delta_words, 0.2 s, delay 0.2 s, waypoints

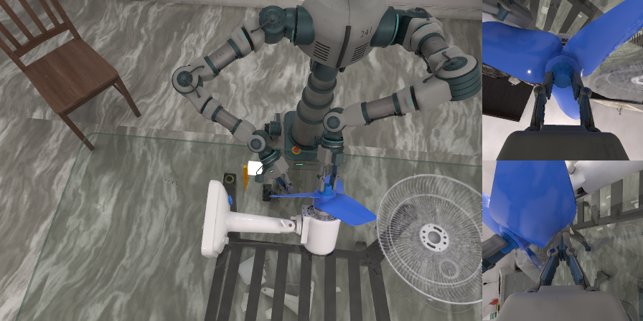R 149 1080 397, 52 50 -69, -66 75 4, 0. L 253 999 396, -5 74 -67, 93 28 24, 33. Base. Camera 1204, -2 90 44, 100 2 0

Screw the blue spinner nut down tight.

R right 0 tipaway 0 open 1 L up 1 away 2 tipnear 1 cw 18 tipright 17 close 9 B500500500
